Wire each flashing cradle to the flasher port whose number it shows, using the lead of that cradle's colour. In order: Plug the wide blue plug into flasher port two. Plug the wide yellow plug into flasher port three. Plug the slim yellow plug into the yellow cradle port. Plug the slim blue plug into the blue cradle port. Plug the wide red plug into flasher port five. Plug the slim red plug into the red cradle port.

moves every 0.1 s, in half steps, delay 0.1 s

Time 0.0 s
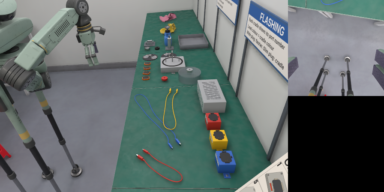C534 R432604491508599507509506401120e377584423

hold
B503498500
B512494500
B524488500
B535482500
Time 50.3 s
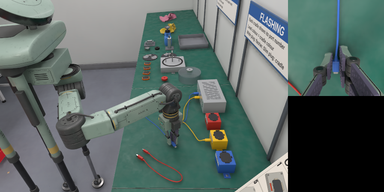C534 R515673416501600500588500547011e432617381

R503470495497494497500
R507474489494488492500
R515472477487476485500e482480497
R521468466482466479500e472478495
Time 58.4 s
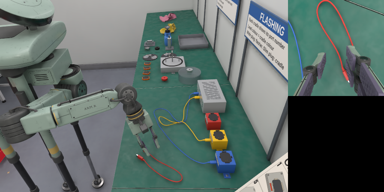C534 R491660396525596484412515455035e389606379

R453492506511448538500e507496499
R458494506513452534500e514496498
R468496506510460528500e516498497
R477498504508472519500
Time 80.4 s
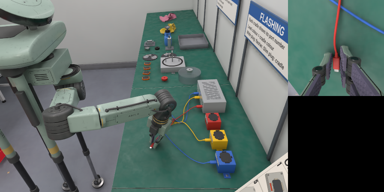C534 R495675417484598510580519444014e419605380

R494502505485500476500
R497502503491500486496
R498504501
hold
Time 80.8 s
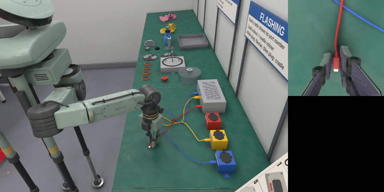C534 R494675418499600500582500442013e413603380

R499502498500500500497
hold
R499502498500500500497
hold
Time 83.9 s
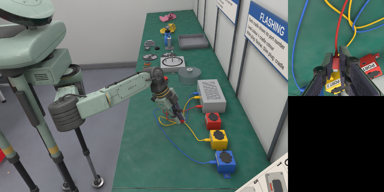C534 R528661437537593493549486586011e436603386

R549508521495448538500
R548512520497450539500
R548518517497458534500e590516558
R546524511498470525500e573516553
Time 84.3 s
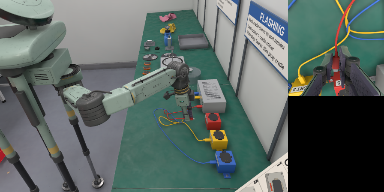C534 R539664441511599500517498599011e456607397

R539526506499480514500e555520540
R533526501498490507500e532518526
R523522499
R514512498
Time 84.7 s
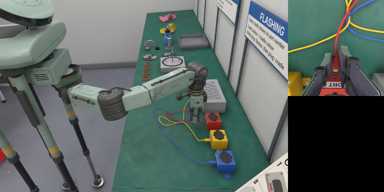C534 R546669442500600499504501600011e465611404

R506506498
R502502499
hold
hold
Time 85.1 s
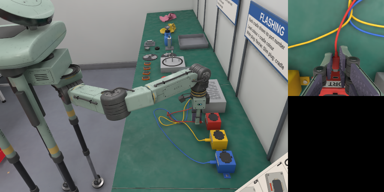C534 R548670442501600499504501600011e466611404

R503500500501498502500
R507500499
R510500499503498500500
R511500501
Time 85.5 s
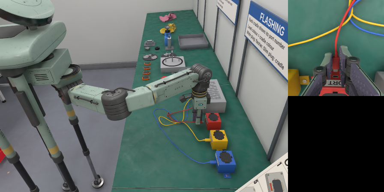C534 R549670442500600500503500600011e466612405

R513500500
R510500499
R509500498
R509500498
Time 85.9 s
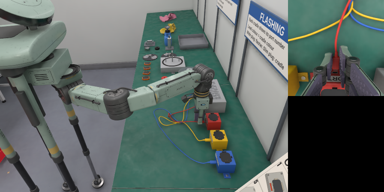C534 R551670442500600501503499600011e468613406

R510500499
R511500501
R513500500
R514500498
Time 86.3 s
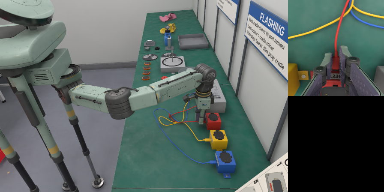C534 R552670442499600501503499600011e469613408

R517502499
R517502499
R517502499
R518502500499500496500
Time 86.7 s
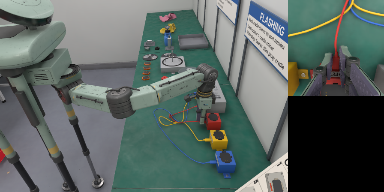C534 R553670442498600501503499600011e470613409

hold
hold
R510500499
R503500500
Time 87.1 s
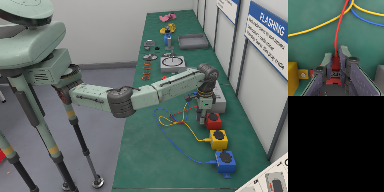C534 R553670442498600500503500600011e471613409

R500500500
R496500501e491492492
hold
hold
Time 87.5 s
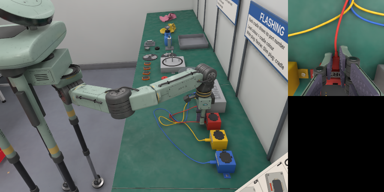C534 R553670442500600500503500600011e469612407

hold
R500500500500500500500
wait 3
R498500501500500500510
hold
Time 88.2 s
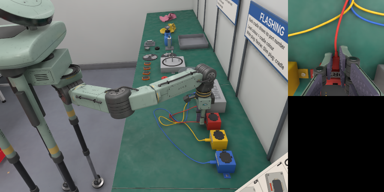C534 R553670442500600500503500600013e469612407

hold
hold
R499496498
R497490500
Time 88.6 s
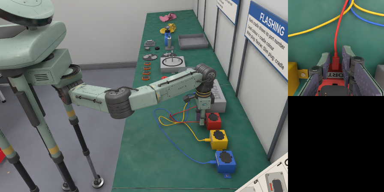C534 R553670442500600500503500600021e469612407

R493482501
R487474500
R484470500
R483474501502500499500
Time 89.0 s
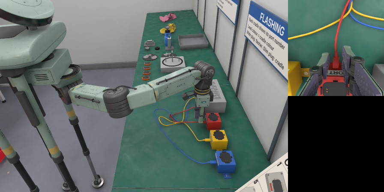C534 R550665442501600500503500600021e467610406

R482478500500500494500
R474472501499500490500
R461458504498500486509e452468467
R449446504500500482500e435458460
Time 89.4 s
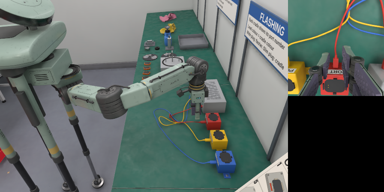C534 R545659442507600500503500600023e460606401

R437436503500502479500e422462453
R430434504501502476500e422488451
R429436505499500474540e420500452
R424434503498500473540
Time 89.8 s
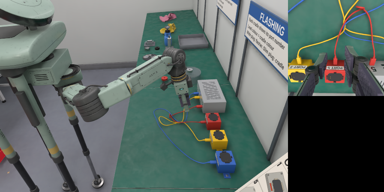C534 R531645443525597499504500600034e443601391

R422434503500502472540
R420436504500502472540
R421440506500502472540
R424442506499500474540e412494479
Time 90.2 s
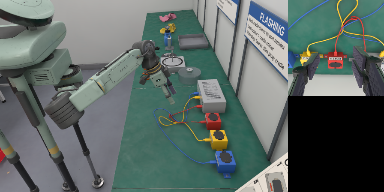C534 R514632444546589498505500600067e423599384

R433448504499500477540
R443454501499502480540
R457466502500502484536
R473478502499500490500
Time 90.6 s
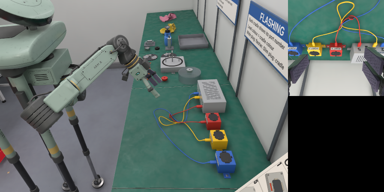C534 R501622445559581496506500600102e410600381

R483486501500500494500
hold
hold
hold
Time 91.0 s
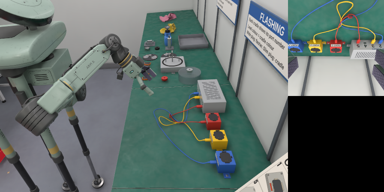C534 R499621445561579496506500600120e407600380

R500500500
hold
hold
hold
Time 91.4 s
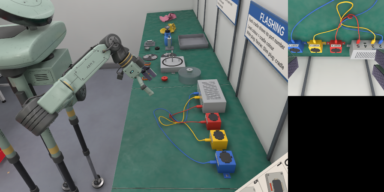C534 R499621445561579496506500600120e408600380

hold
hold
hold
hold
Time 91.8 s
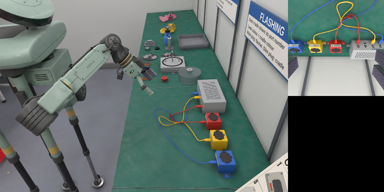C534 R499621445561579496506500600120e408600380

done
